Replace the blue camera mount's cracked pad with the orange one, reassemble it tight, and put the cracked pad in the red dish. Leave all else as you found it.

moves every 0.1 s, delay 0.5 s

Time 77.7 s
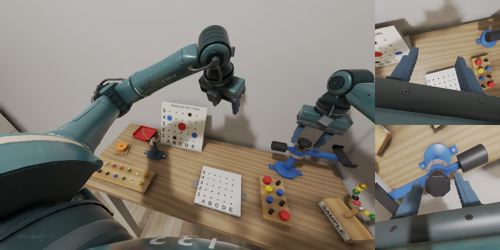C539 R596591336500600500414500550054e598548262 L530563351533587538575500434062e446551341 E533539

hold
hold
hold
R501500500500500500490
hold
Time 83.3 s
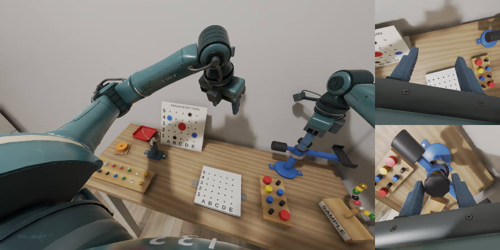C539 R596591336500600500578500562042e597551262 L530563351533587538575500434062e446551341 E533539

R500500500500443500500
R500500500501443500500
R500500500501444500500
R500500500500444500500
R500500500500444500500e502494498
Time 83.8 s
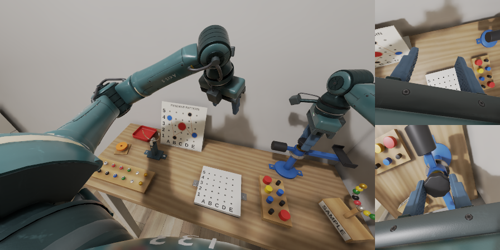C539 R596591336500600500524500597038e597549262 L530563351533587538575500434062e446551341 E533539

R500500499501443500500
R500500499500443500500
R500500499500444501500
R500500499500444501500
R501500499500443500500
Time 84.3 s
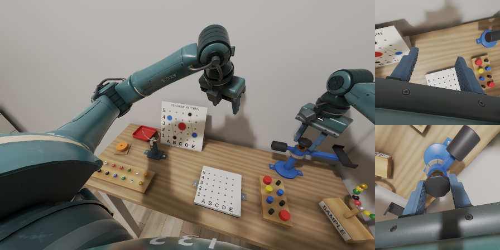C539 R596591336500600500428501570038e598548262 L530563351533587538575500434062e446551341 E533539

R501500499500443500500e502496499
R501500499500444500500
R501500499500444500500
R501500499500443500500
R501500499500443500500
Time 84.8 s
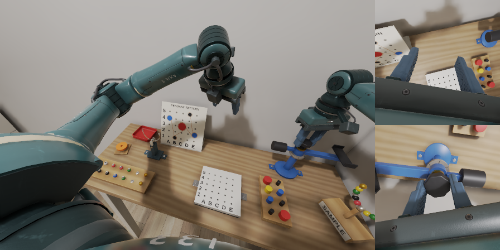C539 R596591336500600500404500472038e599547262 L530563351533587537575500434062e446551341 E533539

R501500499500444500500e501495501
R501500500500444500500
R501500500500443499500
R501500500500444499500
R501500500500447500500
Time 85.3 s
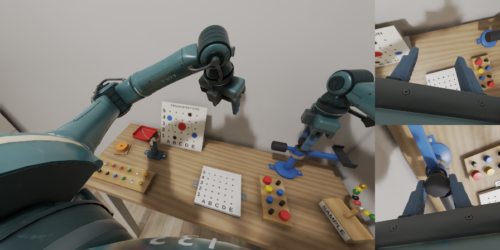C539 R596591336500600500476500403038e599546261 L530563351533587538575500434062e446551341 E533539

R501500500500466500500
hold
R501500500500498500500
hold
hold
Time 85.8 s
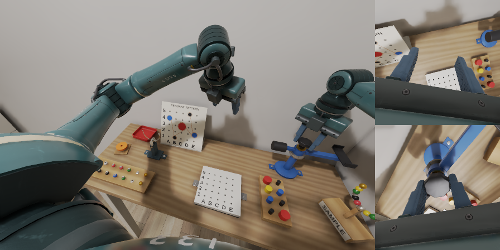C539 R596591336500600500570500429038e599545262 L530563351533587538575500434062e446551341 E533539

R501500500500503500510
R501500500500509500509
R500500500500527500500e501498498
R500500500500545500500
R500500501500553500500
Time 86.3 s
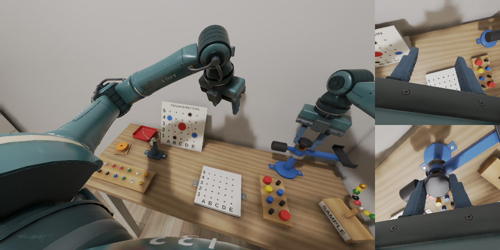C539 R596591336500600500578500437038e599545262 L530563351533587538575500434062e446551341 E533539

R499501500500554500500
R499500500500555500500
R500499500500555500500e500499501
R500500500500555500500
R500500500500555500500
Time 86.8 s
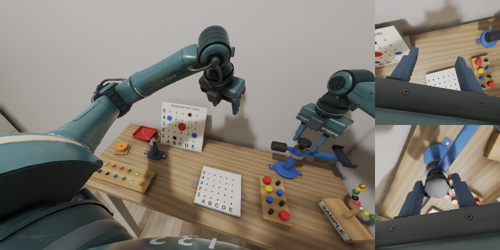C539 R596591336500600500531500405047e599545261 L530564351533587538575500434062e446552341 E533539

R500500500500556500500
R500500500499555500500
R500500500500555501500e500500501
R500500500500555500500
R501500500500555500500
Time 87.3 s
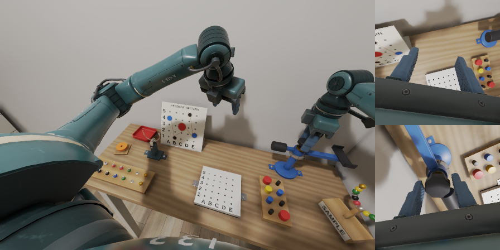C539 R596591336500600500435500424047e599546261 L530564351533587538575500434062e446552341 E533539

R500500500500555500500
R500500500500555500500
R500500500500555500500
R500501500500555501500e500501500
R500501500500556501500
